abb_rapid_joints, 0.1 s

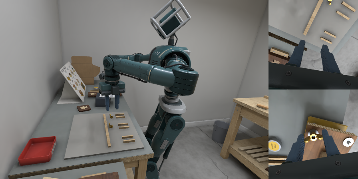R joints 70 59 -70 59 -102 86 57, 516 -525 107, 1 -3 -100, -86 -51 1, 38. L joints 80 84 -76 118 -89 95 -26, 355 384 196, -3 1 -100, -87 -50 2, 36. Torso joints 474. Base. Camera 274 998 498, -3 -95 -32, -100 0 7
T_ROB_R: MoveAbsJ [69.7,59.4,-69.8,58.6,-101.7,86.4,56.9], vmax, fine, tool0;
T_ROB_R: g_MoveTo 38.0;
T_ROB_L: MoveAbsJ [79.7,83.9,-76.1,118.3,-88.6,95.2,-26.0], vmax, fine, tool0;
T_ROB_L: g_MoveTo 35.7;
Set_torso [473.5];
Set_base [0.0,0.0,0.0];

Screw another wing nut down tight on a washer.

T_ROB_R: MoveAbsJ [69.6,59.2,-69.1,59.1,-102.5,87.4,74.2], vmax, fine, tool0;
T_ROB_R: g_MoveTo 29.3;
T_ROB_L: MoveAbsJ [79.7,84.1,-76.1,118.4,-88.6,95.1,-26.1], vmax, fine, tool0;
Set_base [0.0,0.1,0.0];
